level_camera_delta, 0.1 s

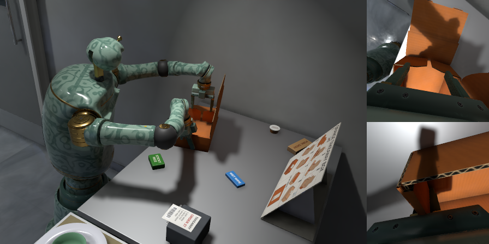R 101 960 1299, 35 93 -9, 23 0 97, 9. L 148 892 1542, 0 100 0, 97 0 -23, 87. Base. Camera 980, 3 54 84, 100 -6 0

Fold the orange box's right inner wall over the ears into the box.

R503506501500499498491 L502492502500500500502
